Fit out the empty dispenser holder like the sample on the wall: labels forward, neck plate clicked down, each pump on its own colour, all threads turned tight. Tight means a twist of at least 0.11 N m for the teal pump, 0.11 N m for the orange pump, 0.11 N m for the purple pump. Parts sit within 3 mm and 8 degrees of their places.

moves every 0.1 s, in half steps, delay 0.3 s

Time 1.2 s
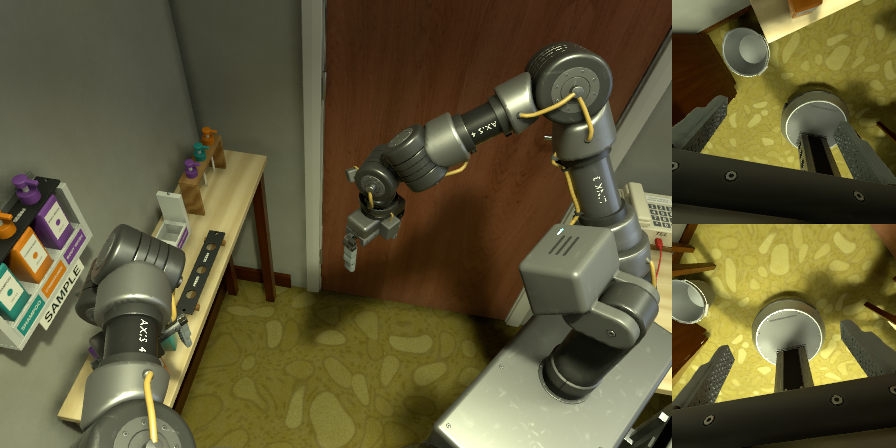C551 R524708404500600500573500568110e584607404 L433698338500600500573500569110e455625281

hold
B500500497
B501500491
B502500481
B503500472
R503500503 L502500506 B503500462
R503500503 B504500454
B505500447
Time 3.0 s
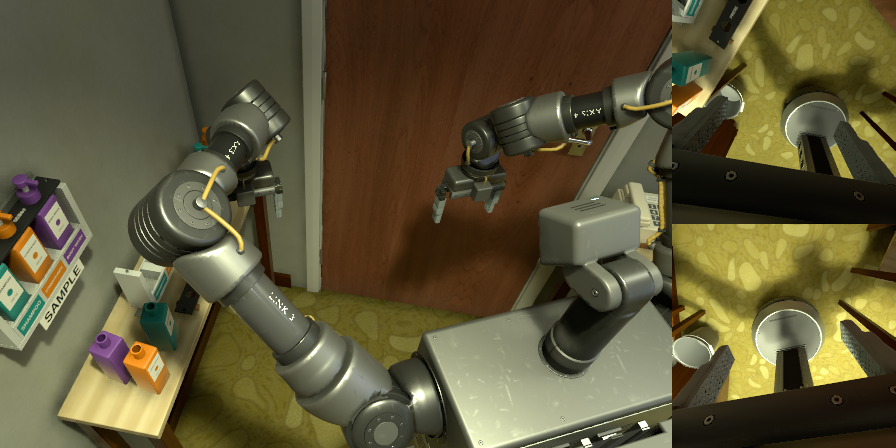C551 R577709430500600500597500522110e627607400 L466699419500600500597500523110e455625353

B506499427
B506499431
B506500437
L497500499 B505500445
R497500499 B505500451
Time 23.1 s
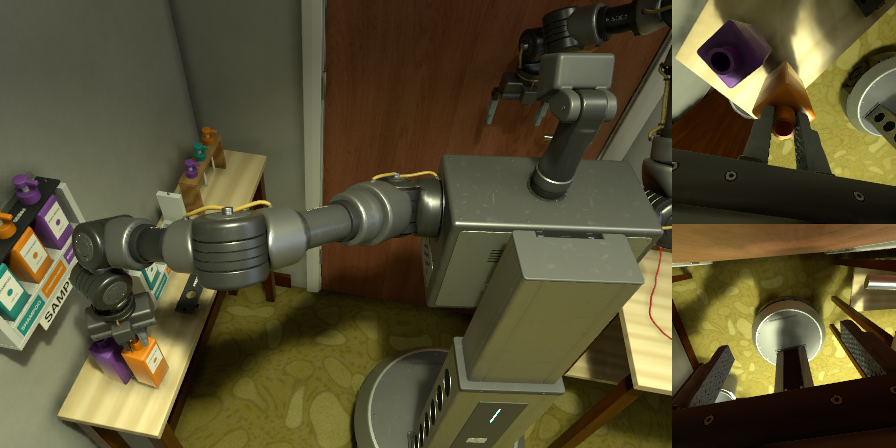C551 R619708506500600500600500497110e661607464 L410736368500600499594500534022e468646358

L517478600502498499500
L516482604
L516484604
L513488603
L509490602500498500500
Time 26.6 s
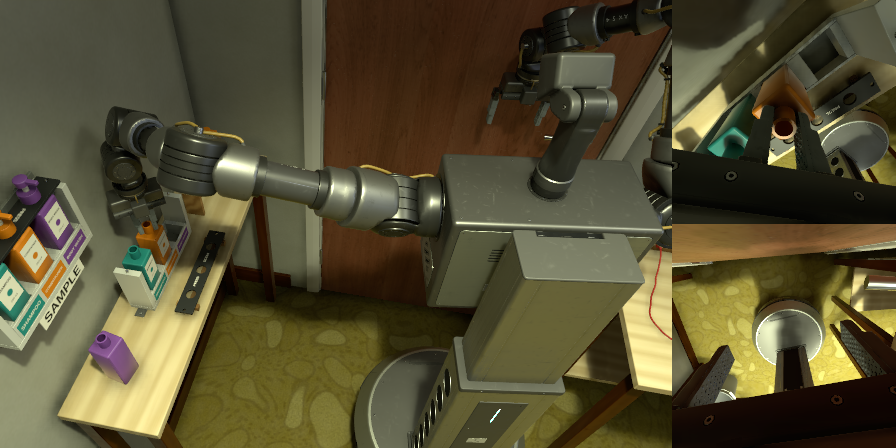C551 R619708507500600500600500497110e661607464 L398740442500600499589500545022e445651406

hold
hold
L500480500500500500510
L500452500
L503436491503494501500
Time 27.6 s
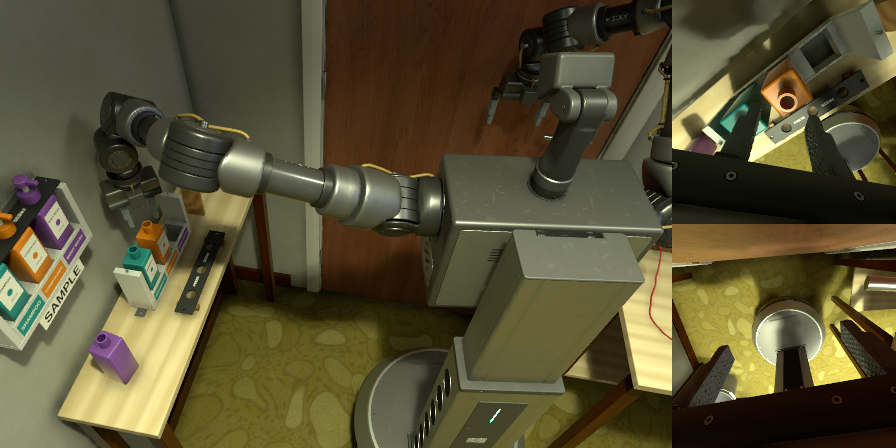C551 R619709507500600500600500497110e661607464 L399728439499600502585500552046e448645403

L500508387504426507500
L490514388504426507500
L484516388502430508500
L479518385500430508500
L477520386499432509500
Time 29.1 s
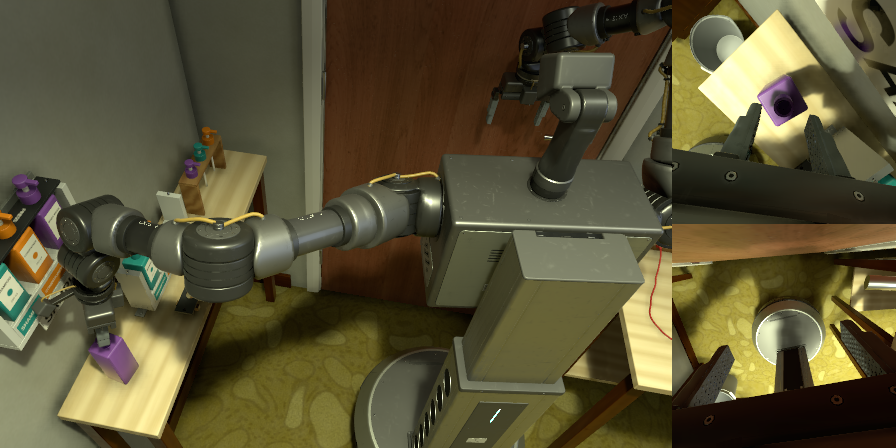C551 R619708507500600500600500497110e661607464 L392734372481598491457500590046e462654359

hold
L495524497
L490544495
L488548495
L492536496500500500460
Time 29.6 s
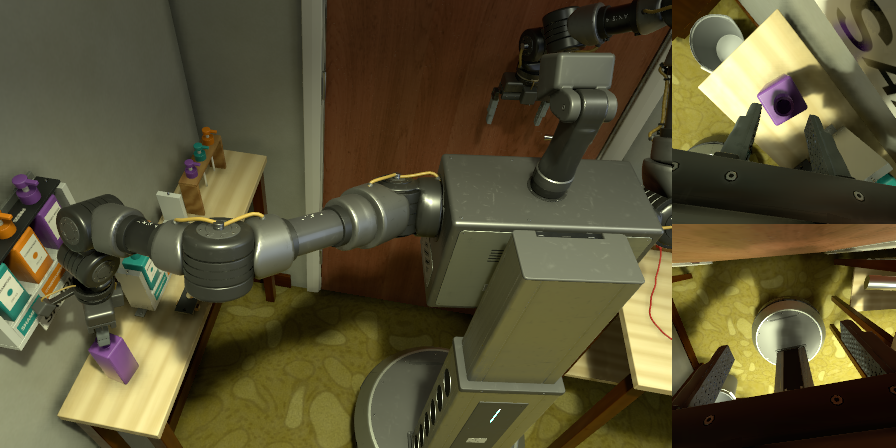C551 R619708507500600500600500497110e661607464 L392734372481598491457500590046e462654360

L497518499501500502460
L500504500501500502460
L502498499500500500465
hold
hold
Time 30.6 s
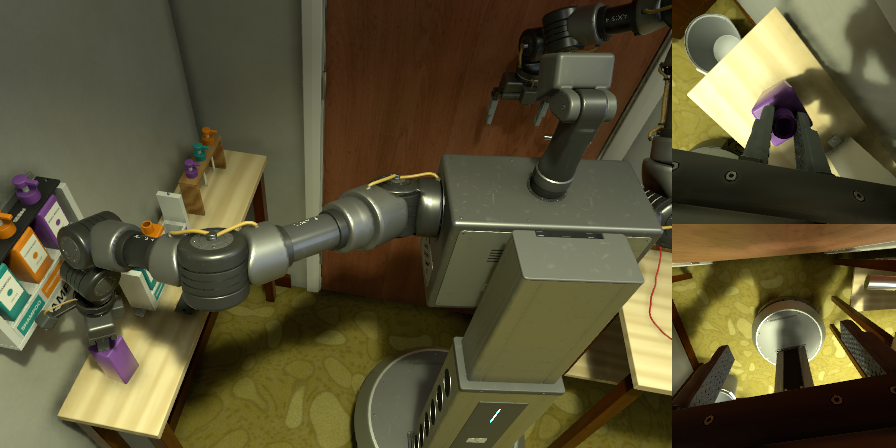C551 R619708507500600500600500497110e661607464 L390742371481598491458500591022e460660359

L558456578500578500500
L562464590500588500500
L560472597502592499500
L557476602501592497500
L554480605499592498500
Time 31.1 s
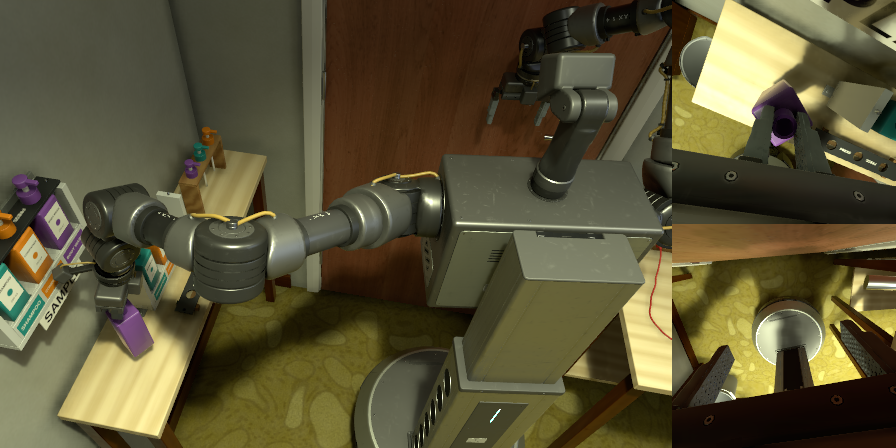C551 R619708507500600500600500497110e661607464 L400730385479598500504501600022e467650356

L551484608500594500500
L549486608502594499500
L545488610502592499500
L541490611500590500500
L533492611500588500500
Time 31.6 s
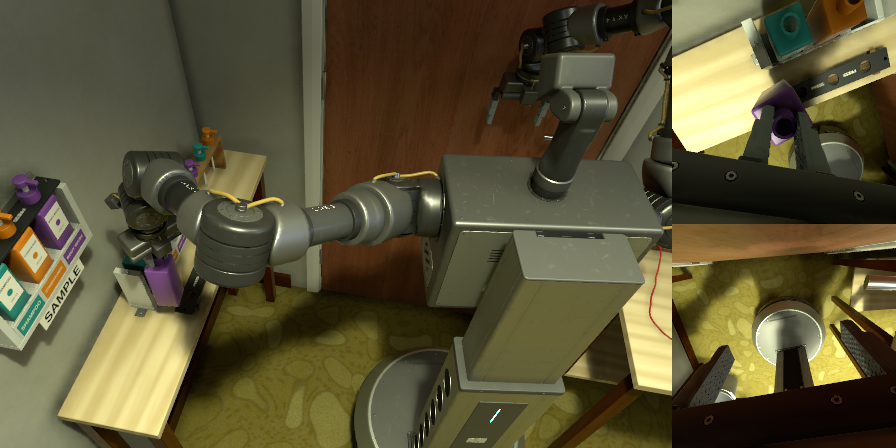C551 R619708507500600500600500497110e661607464 L415724412487598515577501563022e469643359

L522496610499590498500
L510498606499590498500
L487502592502584499500
L464506578503580501500
L437514560503574501500
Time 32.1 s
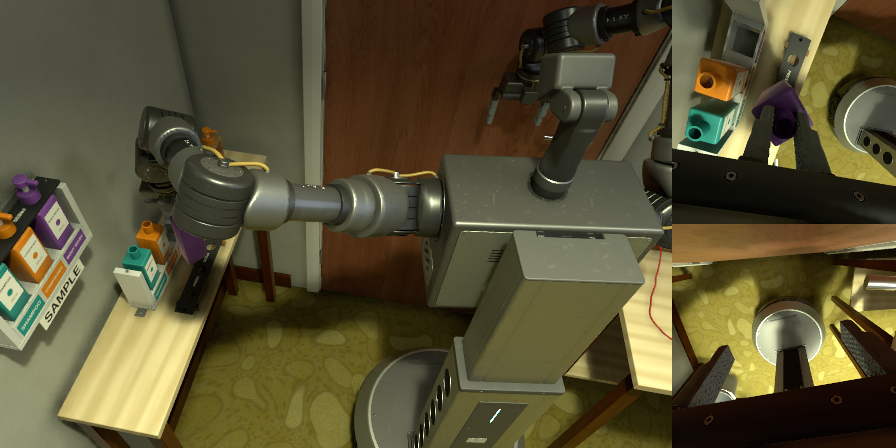C551 R619708507500600500600500497110e661607464 L423722441503598520599500486022e460639376

L419520549500566500500
L418522534501550502500
L433520521501534502500
L461510508501516502500
hold
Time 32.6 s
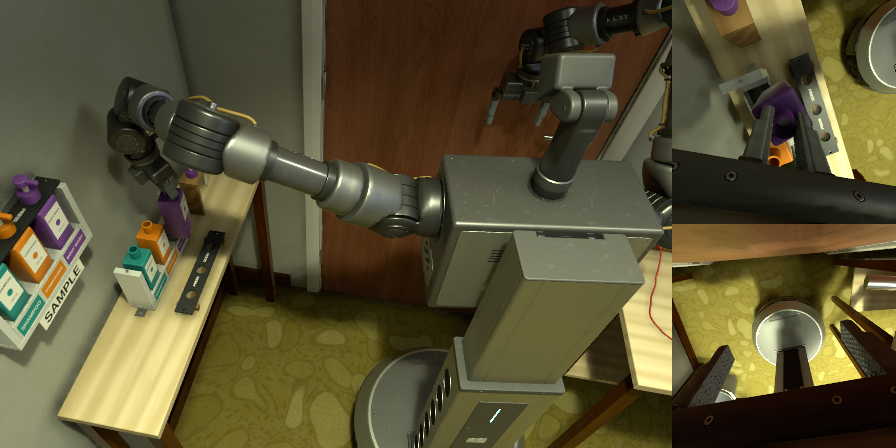C551 R619708507500600500600500497110e661607464 L409725458516598514568499427022e451639408

hold
hold
hold
hold
L501506502500504500500
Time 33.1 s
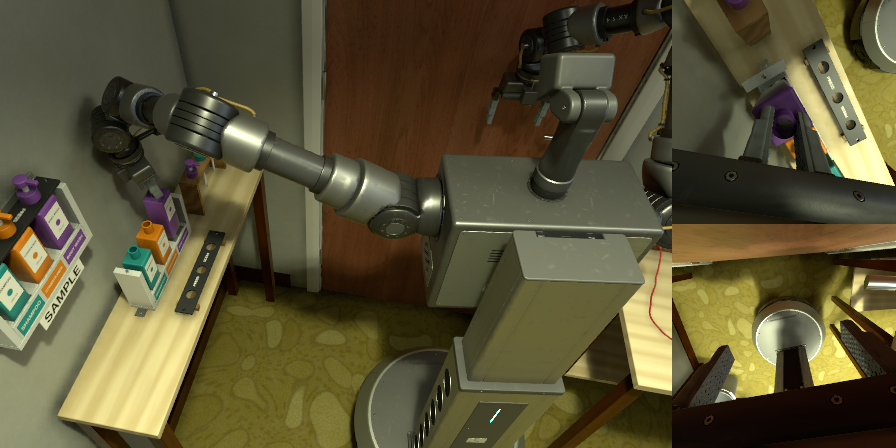C551 R619708506500600500600500497110e661607464 L402728460517598512560500420022e449643420

L503516503499506498500
L503530501
L503540501
L502544499
L500538500
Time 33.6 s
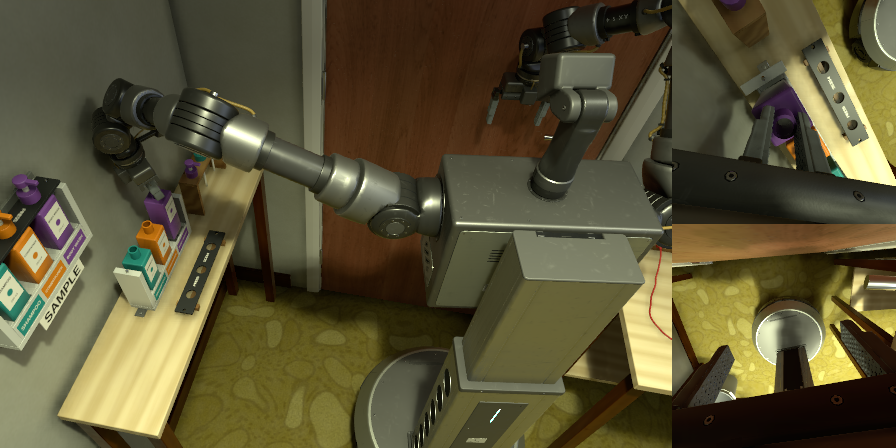C551 R619708507500600500600500497110e661607464 L402730460518598512558499418022e448644421

L500528500
L500516500
hold
L502502499
hold
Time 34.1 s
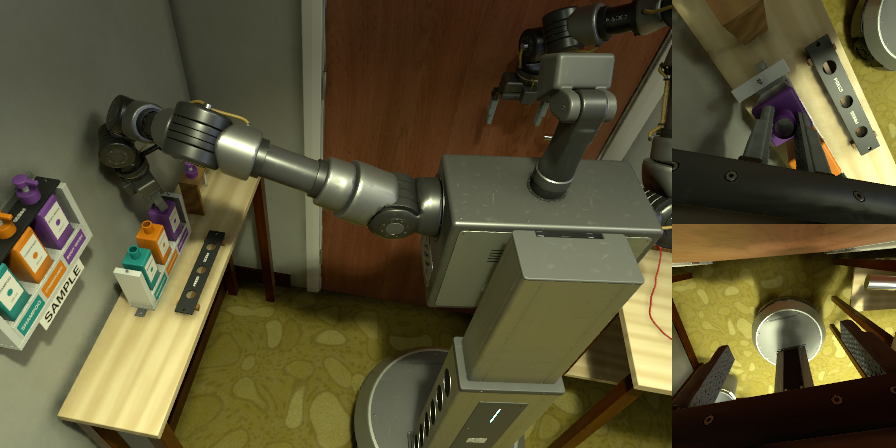C551 R619708507500600500600500497110e661607464 L402740461518598511558499418022e446650421

hold
L500500500500500500500
hold
L500500500500500500514
hold
hold
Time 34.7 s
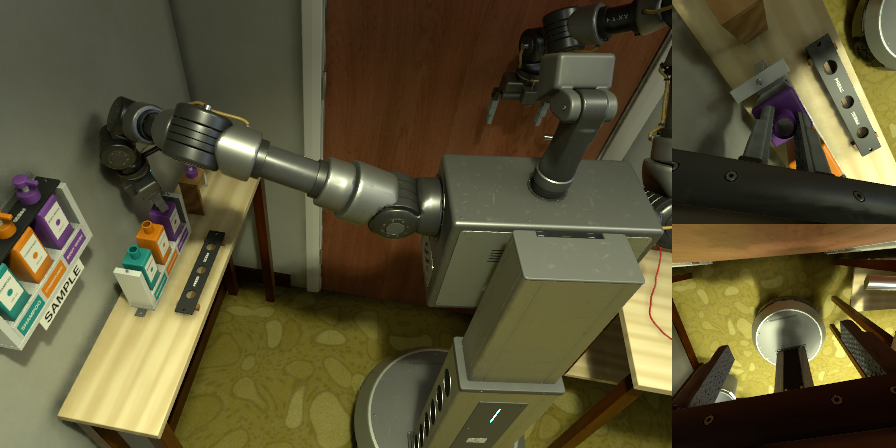C551 R619708507500600500600500497110e661607464 L402740461518598512558499418022e445650420

hold
L502484499500500500528
L502456499
L505440496499498503500
L513444489497494505500
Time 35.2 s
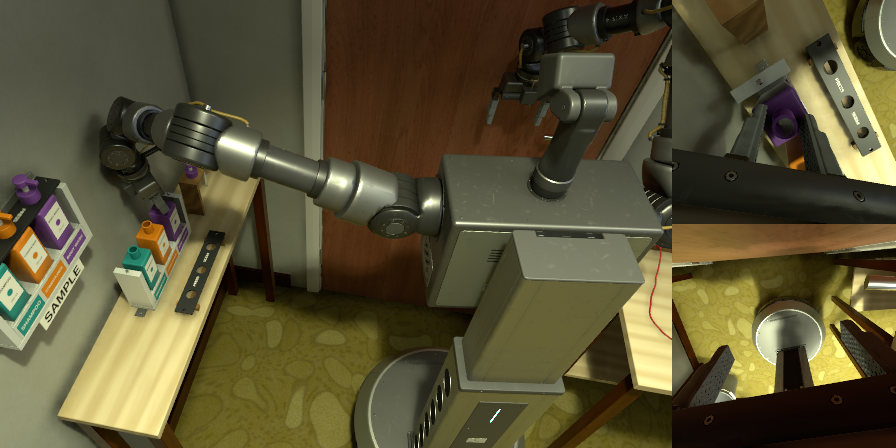C551 R619708507500600500600500497110e661607464 L402740461518598512558499418043e445650420

L526462477495488506500
L539484465495480506500
L550510451494474506500
L557534440492468507500
L552556440492466507500
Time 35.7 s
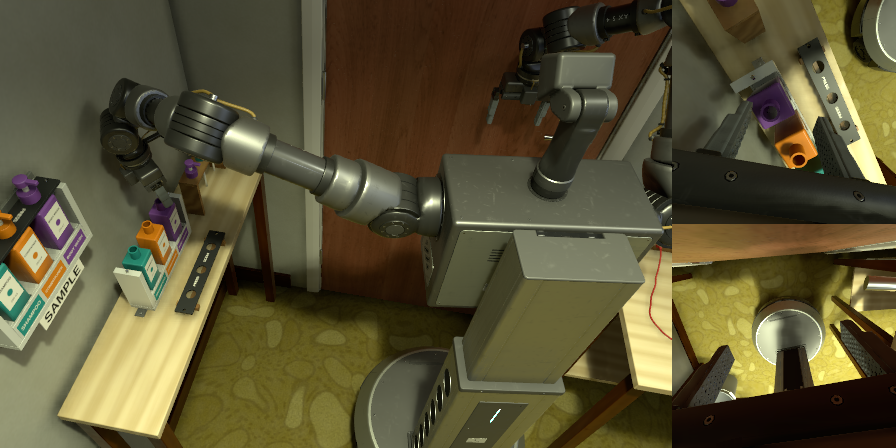C551 R619709507500600500600500497110e661607464 L406728457513599510563499422064e449642416

L545572442494464506500
L535584445493462504500
L524590449493462504500
L514592450490462503500
L510594451490462503500
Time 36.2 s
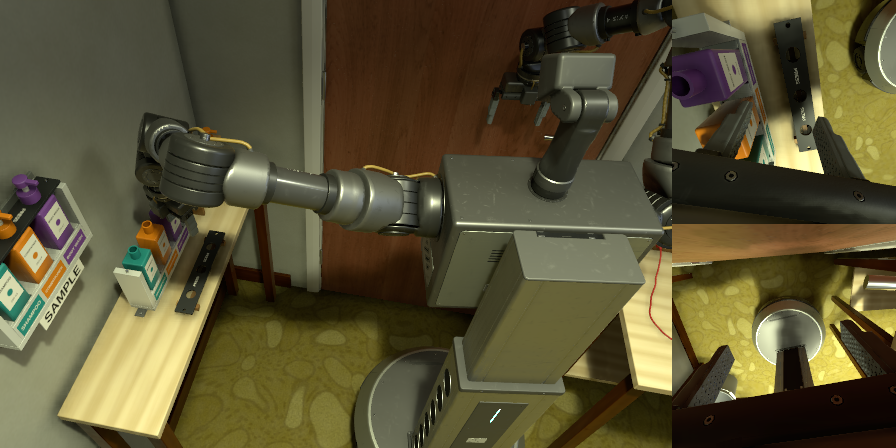C551 R619708507500600500600500497110e661607464 L419741442504600507584500445064e451643394

L506586458492466502500
L504570465494472502500
L501546477496480501500
L501520489
hold
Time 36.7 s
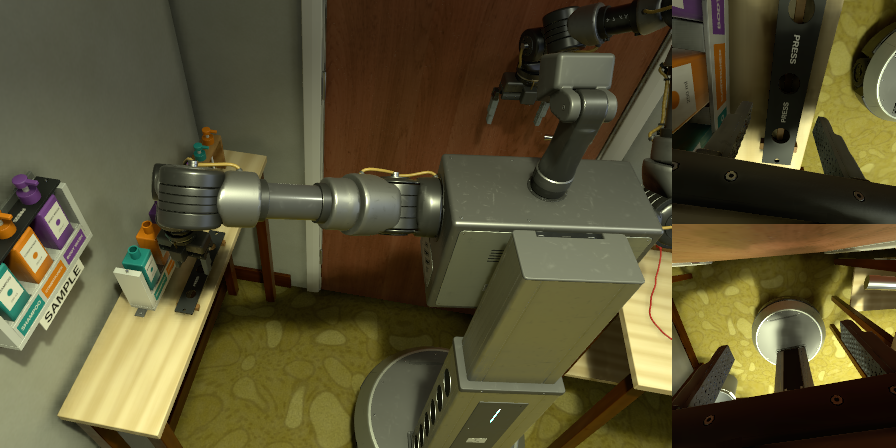C551 R619708507500600500600500497110e661607464 L422765430501600501597500476064e447654389

hold
hold
hold
L499516498
L501530497503500501500
L502532499
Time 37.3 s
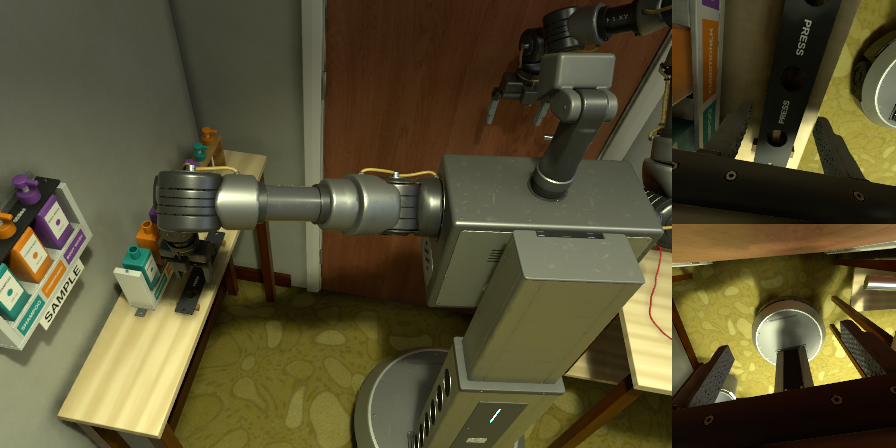C551 R619708507500600500600500497110e661607464 L422769428500600500598500482064e446657390

L500522500
L500512500
hold
hold
L500498500500500500460
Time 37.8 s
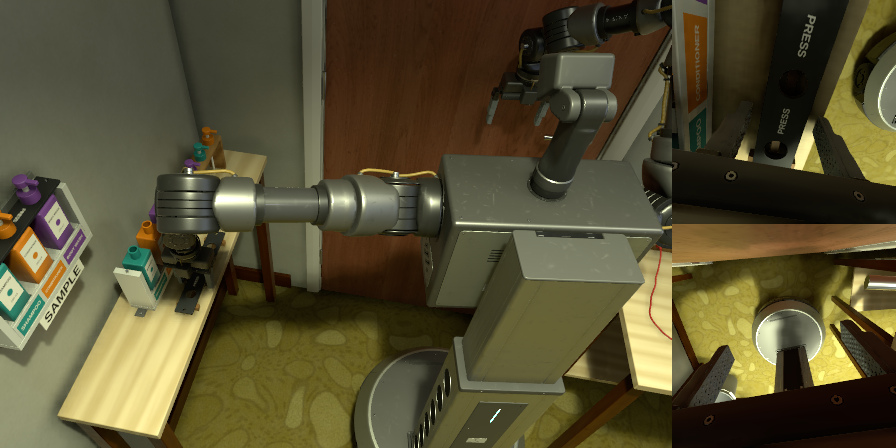C551 R619708507500600500600500497110e661607464 L422775428500600501598500482064e445660391

L500498500500500500460
L500500500500500500460
L500500500500500500460
L500500500500500500490
L500500500500500500490
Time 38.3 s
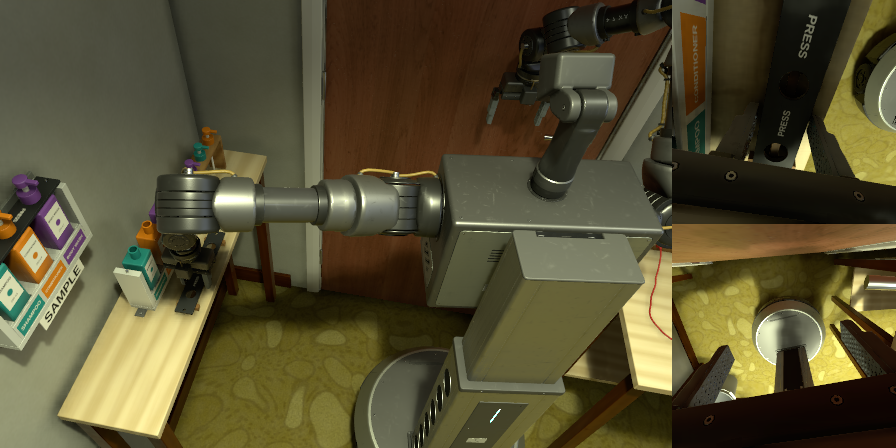C551 R619708507500600500600500497110e661607464 L422776428500600501598500482044e445660391

L500494500500500500490
L500468500
L497434499
L492406502
L487394504
L477394505
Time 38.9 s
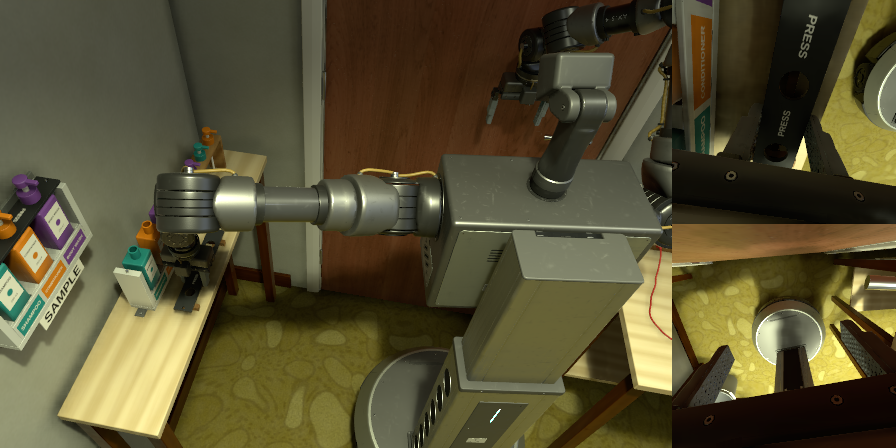C551 R619708507500600500600500497110e661607464 L422772428500600501598500482043e445659390

L465396509
L453402511
L443412514
L437436513498502501500
L435464512
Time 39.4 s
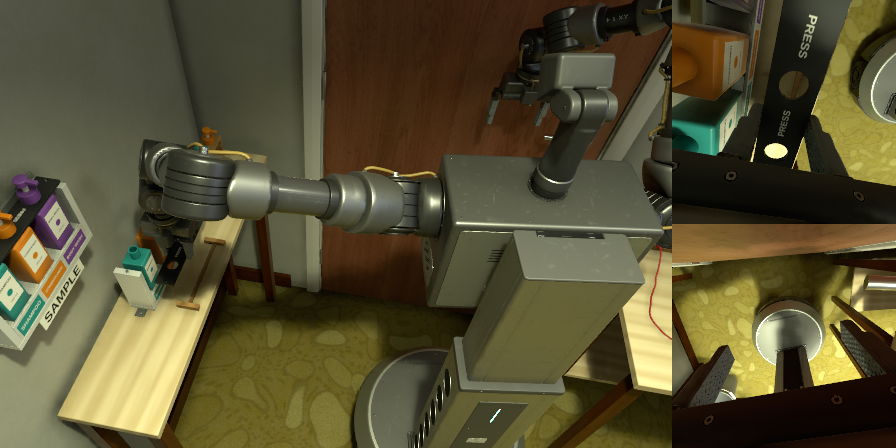C551 R619708507500600500600500497110e661607464 L415744429500600501598500482043e452645387

L437492512500500500500
L444510509
L464510505
L487504500
hold
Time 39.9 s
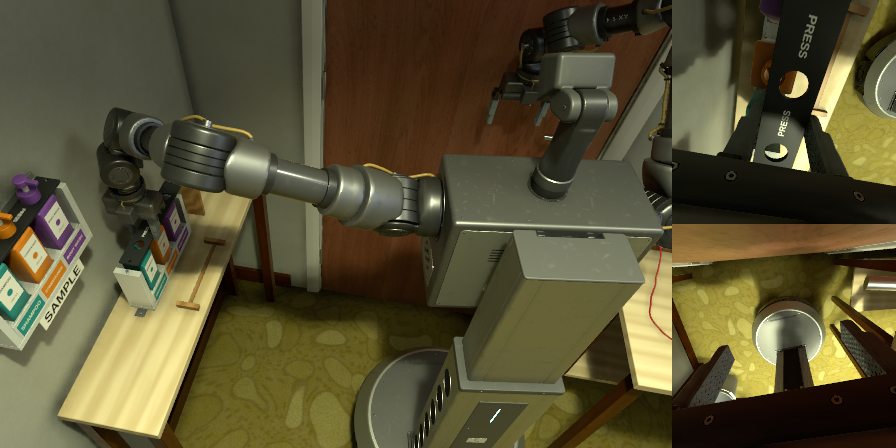C551 R619709507500600500600500497110e661607464 L399733432500600500598500481043e451641399

hold
hold
hold
L500506500
L503512501
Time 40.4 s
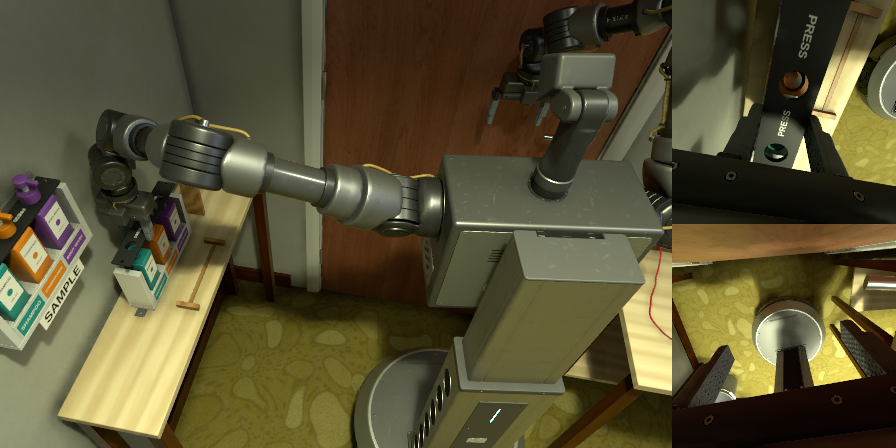C551 R619708507500600500600500497110e661607464 L396734432500600500598500481043e449643402

L503516501
L500520500
L500522500
L500528500
L500528500
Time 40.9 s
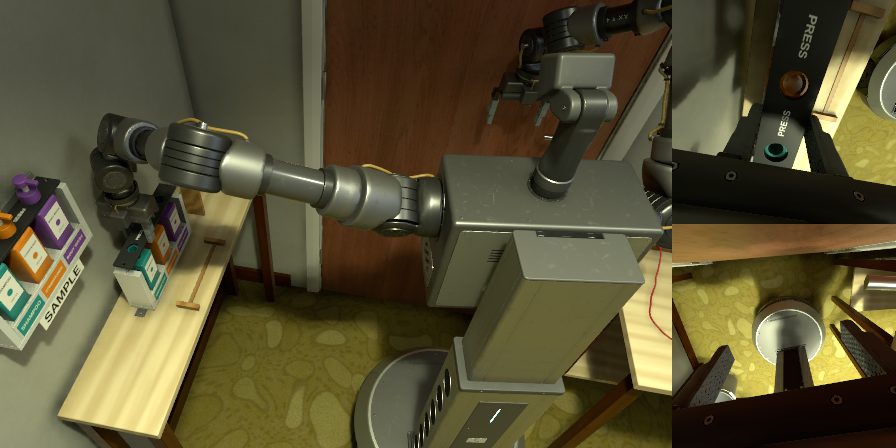C551 R619708507500600500600500497110e661607464 L396737433500600501598500481043e448645402

L500526500
L500514500
L500508500504500499500
hold
hold
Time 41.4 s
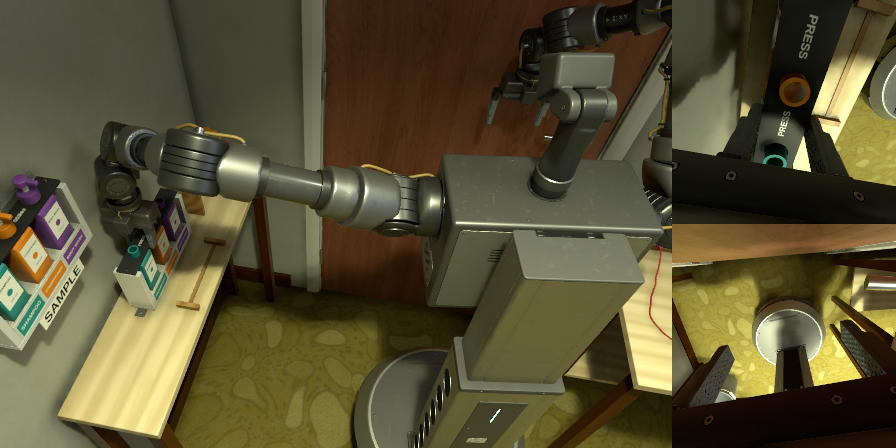C551 R619709507500600500600500497110e661607464 L396742433500600499598500482043e447648402

L500514500
L500522500
L500526500
L500532500
hold
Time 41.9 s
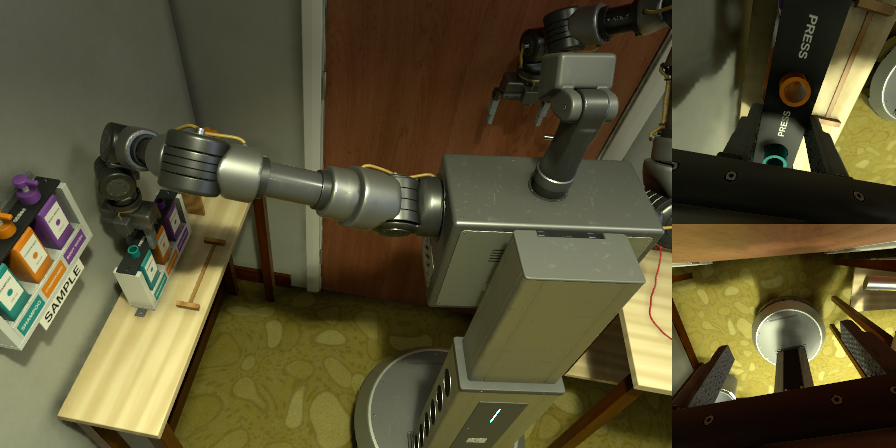C551 R619709507500600500600500497110e661607464 L396742433500600500598500482043e447648402

L500530500
L500518500
L500506500
L500500500
L500496500
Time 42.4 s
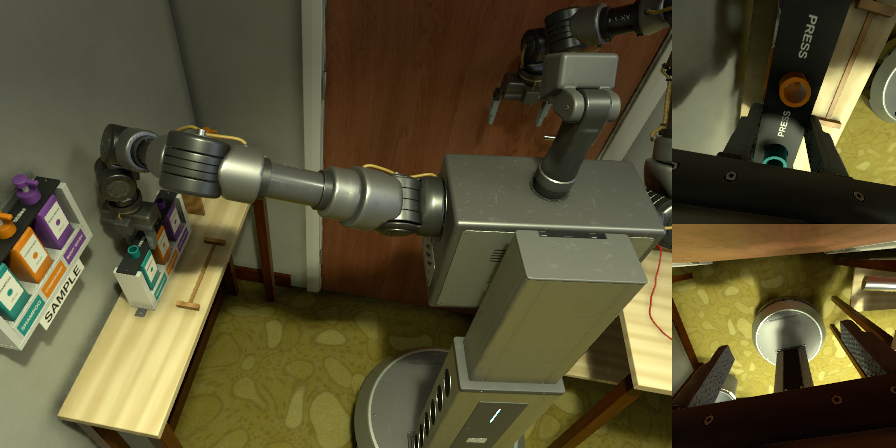C551 R620709507500600500600500497110e661607464 L396742433500600500598500482043e446649402

L500494500
hold
hold
L500494500499500498513
hold
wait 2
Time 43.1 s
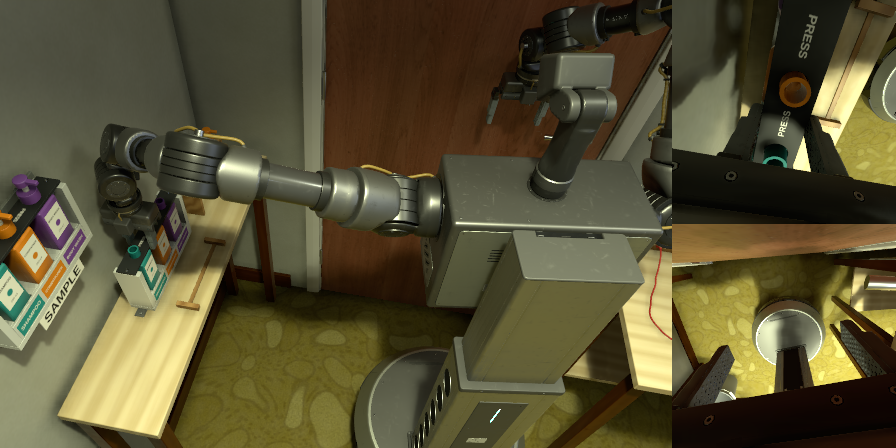C551 R619708507500600500600500497110e661607464 L396742433500600500598500482043e447648401

hold
hold
L502486499
L502456499
L501436504500502500497
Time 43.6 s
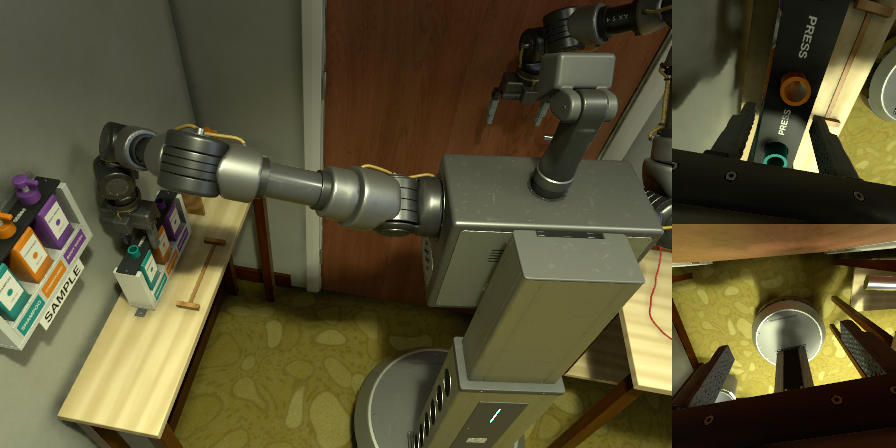C551 R619708507500600500600500497110e661607464 L396742433500600500598500482056e447648402

L503434510500504500500
L508444525500510500500
L513458548500520500500
L518472570500528500500
L524482589500534500500
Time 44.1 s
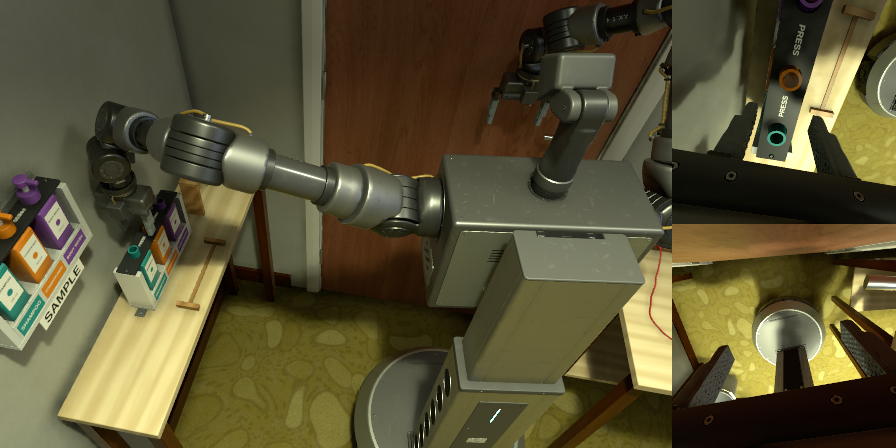C551 R619708507500600500600500497110e661607464 L397729434500600500598500479053e450642403

L527490599500540500500
L527498600502542499500
L525502601502540499500
L525506601502540499500
L525510601500540500500
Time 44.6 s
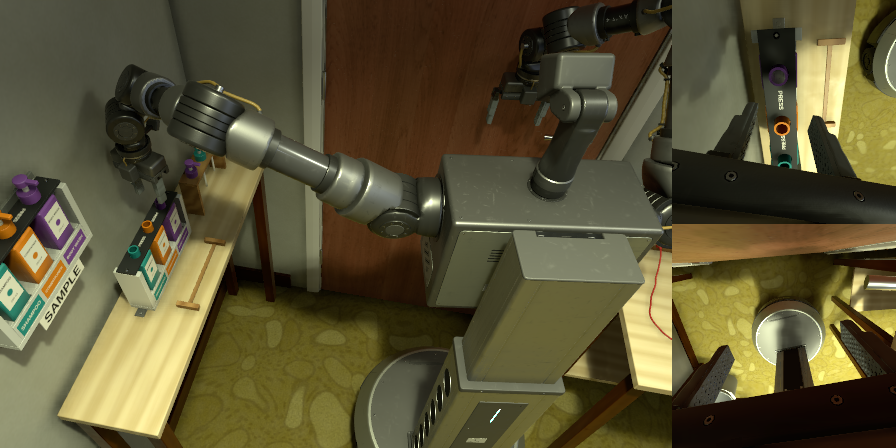C551 R619708507500600500600500497110e661607464 L402723455500600499587500452053e452637416

L527510600500542500500
L527512599502542499500
L527514599503540501500
L525518599503540501500
L525522599502540499500
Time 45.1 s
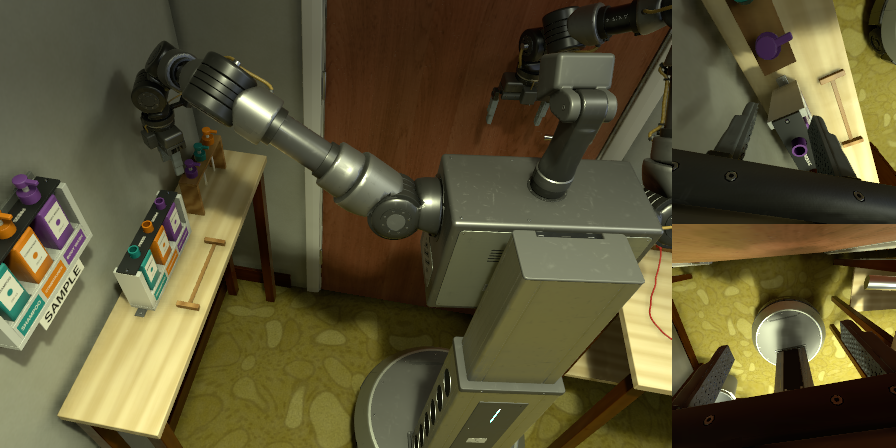C551 R619708507500600500600500497110e661607464 L409726482501600499563499423053e455637437

L523522587500536500500
L518520570501528502500
L512514544503518501500
L506506519502508499500
hold
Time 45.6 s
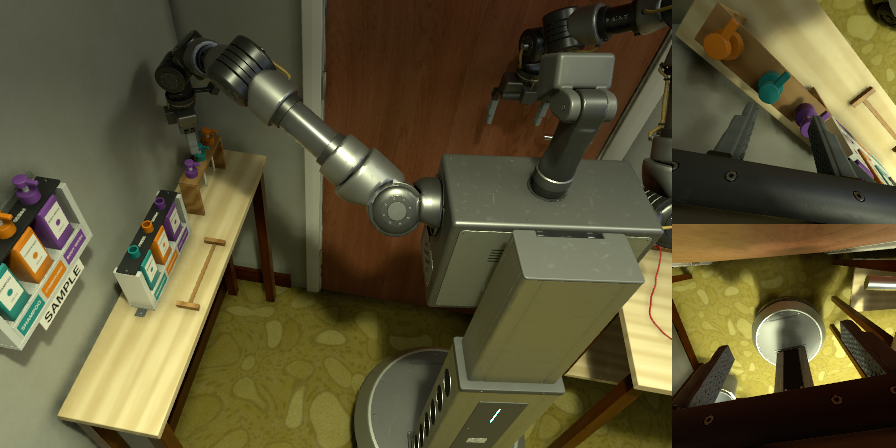C551 R619709507500600500600500497110e661607464 L415731507500600499533499405053e461643459

hold
hold
hold
L499518498500504500500
L499540496500506500500
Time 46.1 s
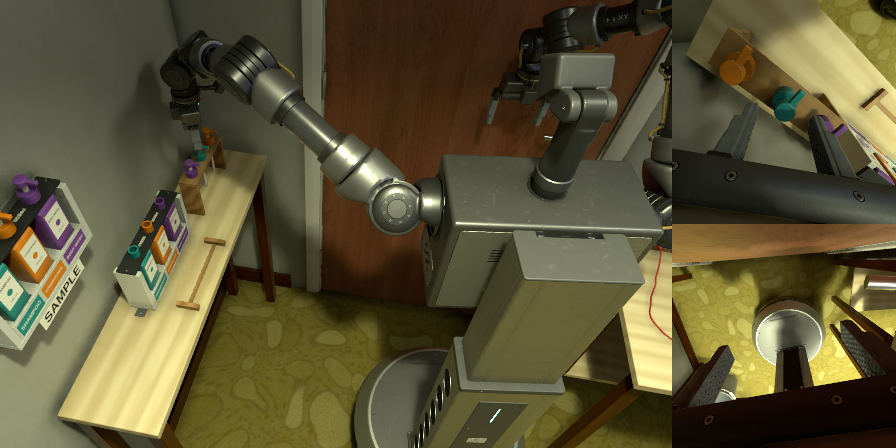C551 R619708507500600500600500497110e661607464 L416733511500600500527500404053e463645463

L499552496
L500552500502502499500
L500542500
L500528500501500502460
L502512499501500502460
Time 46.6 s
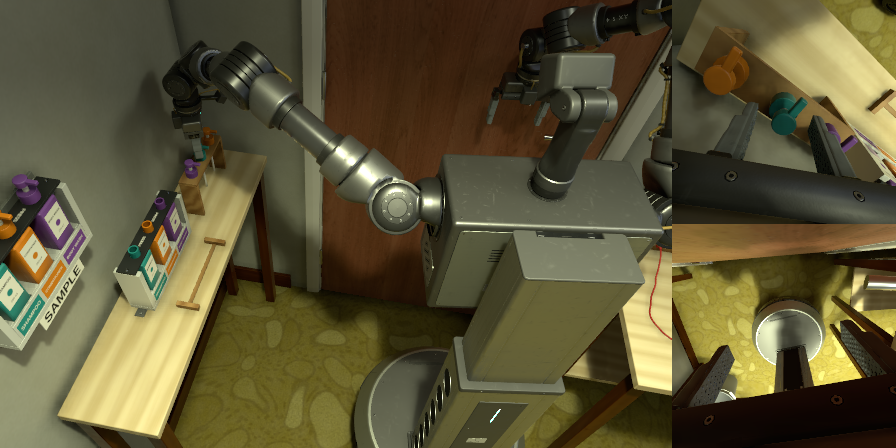C551 R619708507500600500600500497110e661607464 L416741511500600500524500403053e461649463

L502504499500500500460
L502500499500500500460
L500500500500500500464
hold
L500494500500496500500
